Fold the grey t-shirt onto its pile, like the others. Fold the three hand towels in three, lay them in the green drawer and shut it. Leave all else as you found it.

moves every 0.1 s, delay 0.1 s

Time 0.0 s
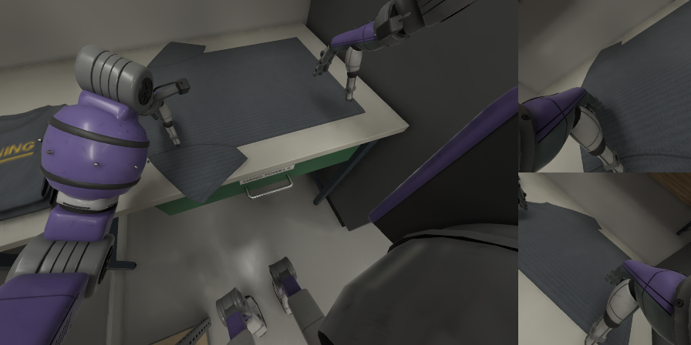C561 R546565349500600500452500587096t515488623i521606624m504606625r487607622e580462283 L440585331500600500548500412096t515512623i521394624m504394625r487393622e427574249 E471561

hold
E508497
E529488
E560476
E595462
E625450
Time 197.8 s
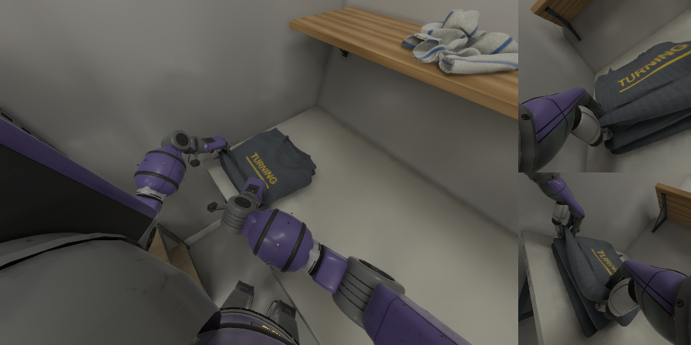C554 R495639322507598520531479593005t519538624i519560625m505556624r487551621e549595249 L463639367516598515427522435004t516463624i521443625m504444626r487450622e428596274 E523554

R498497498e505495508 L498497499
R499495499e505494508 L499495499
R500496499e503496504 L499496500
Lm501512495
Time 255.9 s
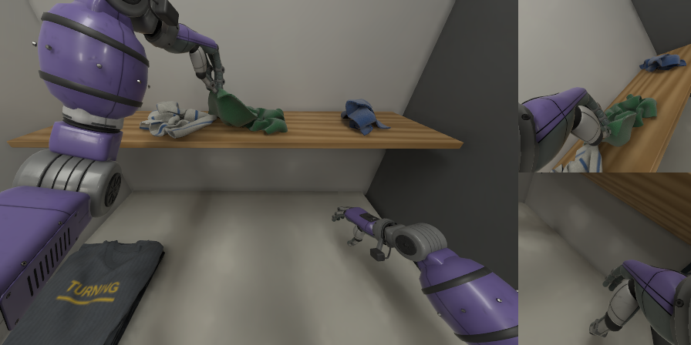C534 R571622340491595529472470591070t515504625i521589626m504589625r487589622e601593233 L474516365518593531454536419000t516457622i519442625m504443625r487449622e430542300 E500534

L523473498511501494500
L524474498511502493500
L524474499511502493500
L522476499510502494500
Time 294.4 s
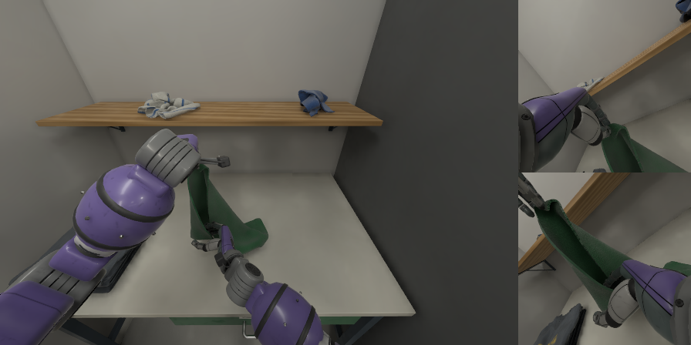C534 R454619332408527528529500596036t515521624i521572625m504572626r487570622e548610247 L456563350486588546527548416000t516457622i519442625m504443625r487449622e417580279 E500534

Rt500502500i500499500m500499500r500497500
Rt500508498i500495499m500497499r500495500
Rt500504500i500496500m500497500r500498500
Rt500504500m500496500r500499500
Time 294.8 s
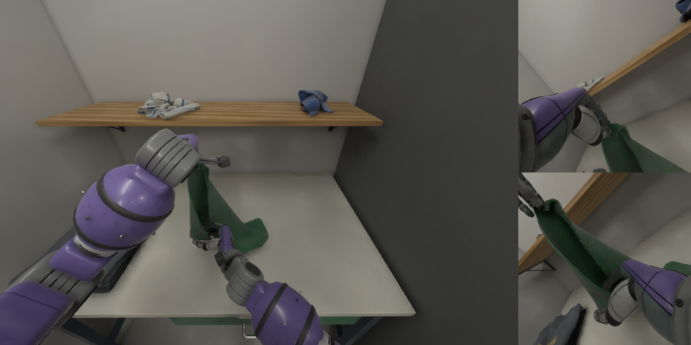C534 R454619333408527528529500596028t515525624i521568625m504568625r487566622e548610248 L456564350486588546527548416000t516457622i519442625m504443625r487449622e417580279 E500534

Ri500500501m500499500r500497500
Rt501509498i500495499m500497499r500495500
Rt500503500i500497500m500497500r500497500
Rt500502500m500499500r500497500
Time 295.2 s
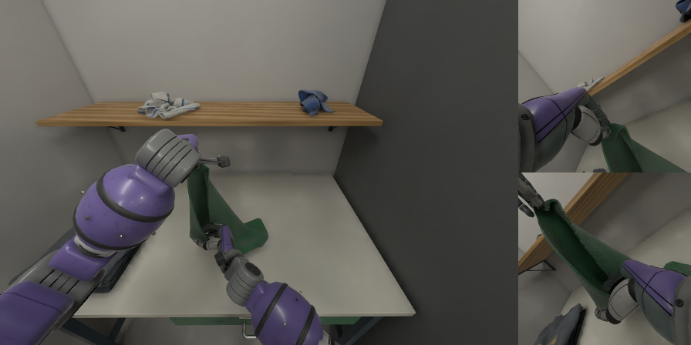C534 R454619333408527528529500596020t515530624i521565625m504565625r487563622e548610248 L456563350486588546527548416000t516457622i519442625m504443625r487449622e417580279 E500534

R500500501t500508498i500495498m500497499r500497500
Rt499498500i501500500m499500500r500500499
Rt500505499i500496499m500498500r500497500
Rt499496502i500502502m500500501r500502500
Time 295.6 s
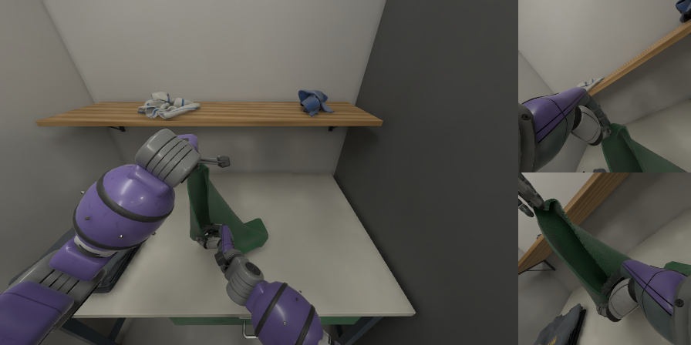C534 R454619333408527528529500596009t516537623i521559624m504562624r487559622e548610248 L456563350486588546527548416000t516457622i519442625m504443625r487449622e417580279 E500534

Rt500502500i499500500r500498500
Rt501508498i500496499m500497499r500498500
Rt500501500i500497500m500497500r500498500
Ri500500501m500499500r500497500
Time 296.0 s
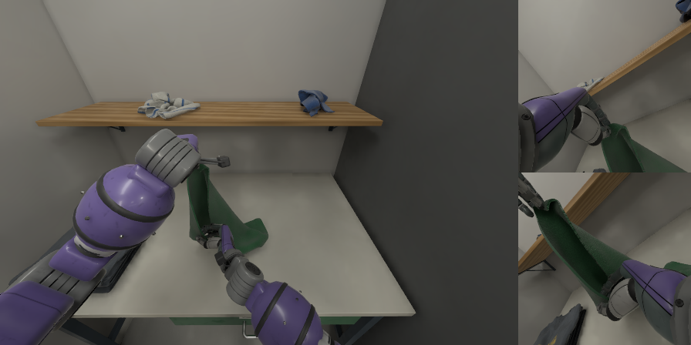C534 R454619333408527528529500596006t516539623i521558624m504561625r487558622e548610248 L456563350486588546527548416000t516457622i519442625m504443625r487449622e417580279 E500534

Rt500505499i500497499m500498500
Rt501515494i499491496m500496498r500497500
Rt502520492i499489495m500494497
Rt503523489i499486494m500493497
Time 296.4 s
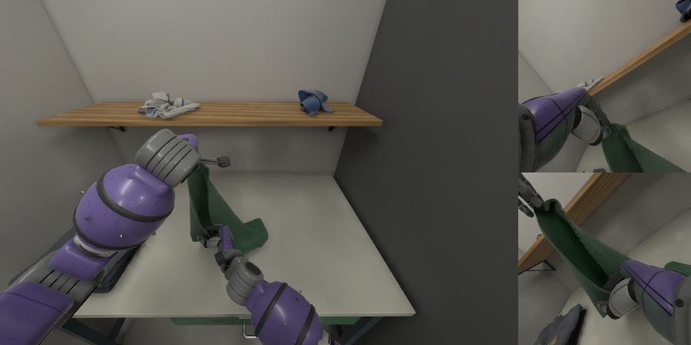C534 R454619333408527528529500596001t515541622i521556624m504558624r487555622e548610248 L456563350486588546527548416000t516457622i519442625m504443625r487449622e417580279 E500534

Rt503523489
hold
Rt503523489i500485494m501493497r500499500
Rt503523489
Rt503524489
Rt503524488r500499500
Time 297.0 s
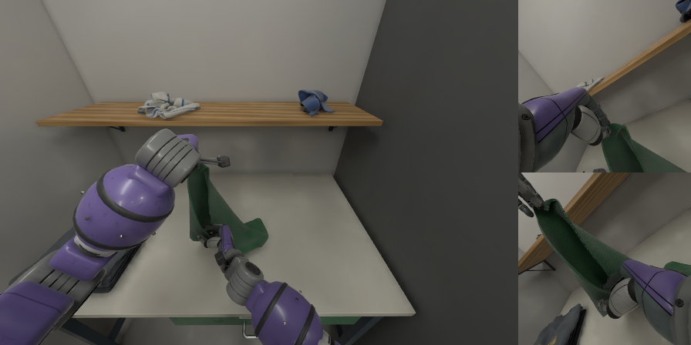C534 R454619333408527528529500596000t516542622i522556625m504557624r487554622e548610248 L456564350486588546527548416000t516457622i519442625m504443625r487449622e417580279 E500534

Ri498484493m500492497
hold
hold
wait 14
R510495502500500497500 L500496500500505500500
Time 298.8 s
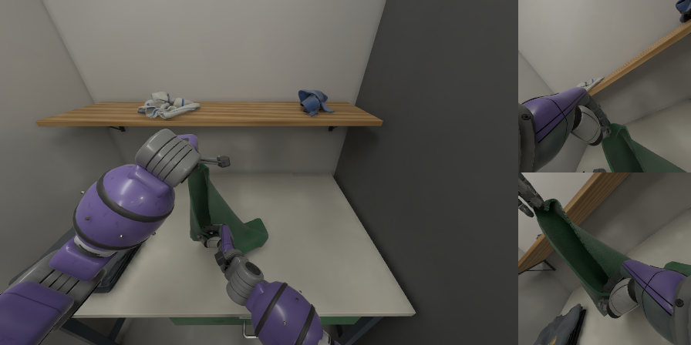C534 R454619333408527528529500596000t515543622i520557625m504557624r487553622e548610248 L456564350486588546527548416000t516457622i519442625m504443625r487449622e417580279 E500534

R519490503501500494500e527494515 L500492501500510500500
R524486504501499492500i500483493e533491519 L500490502500513500500
R524486504501499492500e532489518 L500490502500513500500
R523484504501498493500r500499500 L500490502501513500500
